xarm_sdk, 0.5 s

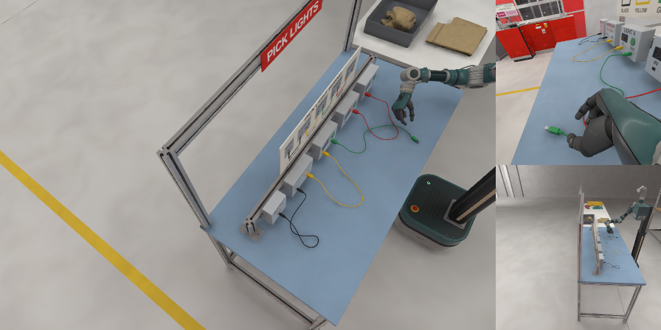R 414 89 924, -66 26 -71, 37 93 -1, 16, tips 15 25 124, 16 68 125, 6 44 74, -10 40 66, -21 39 60. Base. Camera 371 1277 2252, 36 -36 -86, -80 -59 -9
arm.set_servo_cartesian([413.9, 89.2, 924.0, -179.3, -45.0, 157.5])
arm.set_gripper_position(137)
arm.move_thumb(14.8, 25.2, 124.1)
arm.move_index(15.5, 67.6, 125.0)
arm.move_middle(6.5, 43.9, 74.3)
arm.move_ring(-9.9, 40.4, 66.1)
arm.move_little(-21.0, 38.7, 60.0)
base.move(0.0, 0.0, 0.0)

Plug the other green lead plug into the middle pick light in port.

arm.set_servo_cartesian([357.9, 116.4, 883.0, -179.2, -44.6, 156.9])
arm.set_gripper_position(141)
arm.move_thumb(14.9, 25.2, 124.1)
arm.move_index(15.3, 67.8, 124.9)
arm.move_middle(6.4, 43.7, 74.0)
arm.move_ring(-9.9, 40.5, 66.1)
arm.move_little(-20.7, 38.6, 60.0)
